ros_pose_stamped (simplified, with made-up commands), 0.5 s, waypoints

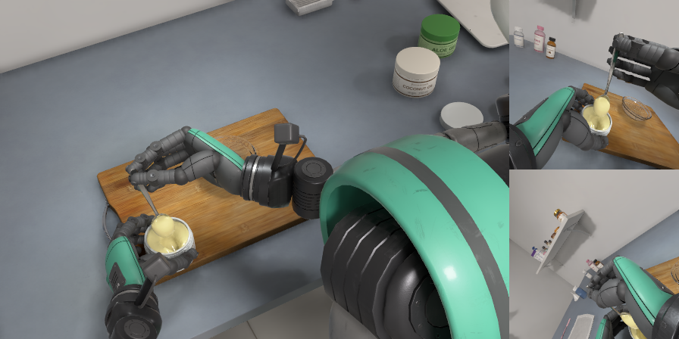R 420 333 959, 7 100 -4, 100 -7 7, 0, tips 15 39 124, 20 51 125, 4 50 125, -12 47 122, -28 49 109. L 412 317 813, 43 -75 -50, -89 -43 -12, 65, tips 15 -5 124, 21 -85 125, 4 -86 126, -12 -83 122, -27 -82 109. Camera -143 425 1570, 61 -27 -75, -45 -89 -3
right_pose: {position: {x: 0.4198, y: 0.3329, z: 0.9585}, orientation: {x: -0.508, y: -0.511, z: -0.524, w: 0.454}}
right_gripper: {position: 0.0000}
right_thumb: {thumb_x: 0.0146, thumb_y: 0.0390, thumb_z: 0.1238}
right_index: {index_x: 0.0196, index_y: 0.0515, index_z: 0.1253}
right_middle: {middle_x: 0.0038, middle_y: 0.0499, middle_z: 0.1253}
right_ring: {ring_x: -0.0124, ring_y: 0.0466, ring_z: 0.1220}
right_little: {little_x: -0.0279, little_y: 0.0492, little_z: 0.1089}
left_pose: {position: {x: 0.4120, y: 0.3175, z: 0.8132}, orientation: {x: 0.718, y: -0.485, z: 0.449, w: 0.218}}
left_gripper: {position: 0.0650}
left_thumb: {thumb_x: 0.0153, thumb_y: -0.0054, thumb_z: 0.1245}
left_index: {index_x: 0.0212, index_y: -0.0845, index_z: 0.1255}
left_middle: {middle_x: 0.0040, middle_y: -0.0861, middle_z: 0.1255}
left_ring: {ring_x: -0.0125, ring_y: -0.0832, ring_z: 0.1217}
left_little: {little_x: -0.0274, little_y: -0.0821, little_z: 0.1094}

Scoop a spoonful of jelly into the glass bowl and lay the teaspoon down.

right_pose: {position: {x: 0.4124, y: 0.3338, z: 0.9518}, orientation: {x: -0.500, y: -0.530, z: -0.531, w: 0.433}}
right_gripper: {position: 0.0001}
right_thumb: {thumb_x: 0.0151, thumb_y: 0.0590, thumb_z: 0.1157}
right_index: {index_x: 0.0202, index_y: 0.0396, index_z: 0.1196}
right_middle: {middle_x: 0.0049, middle_y: 0.0443, middle_z: 0.1216}
right_ring: {ring_x: -0.0120, ring_y: 0.0452, ring_z: 0.1213}
right_little: {little_x: -0.0278, little_y: 0.0492, little_z: 0.1089}
left_pose: {position: {x: 0.4119, y: 0.3174, z: 0.8133}, orientation: {x: 0.718, y: -0.486, z: 0.446, w: 0.222}}
left_gripper: {position: 0.0504}
left_thumb: {thumb_x: 0.0153, thumb_y: -0.0138, thumb_z: 0.1246}
left_index: {index_x: 0.0210, index_y: -0.0810, index_z: 0.1254}
left_middle: {middle_x: 0.0041, middle_y: -0.0844, middle_z: 0.1252}
left_ring: {ring_x: -0.0124, ring_y: -0.0813, ring_z: 0.1216}
left_little: {little_x: -0.0274, little_y: -0.0822, little_z: 0.1094}
